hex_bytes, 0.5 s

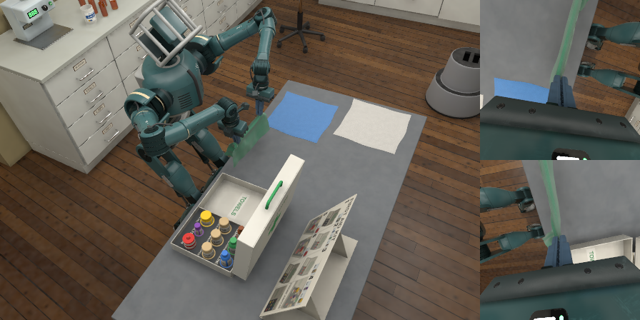R -100 1163 1164, 10 98 16, 86 0 -50, 2. L -4 1165 1329, -8 98 -16, -87 1 50, 2. Base. Camera 1343, -6 74 67, 100 8 0

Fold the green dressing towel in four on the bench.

800800800800800800FC8800800800800800800FA6800800800
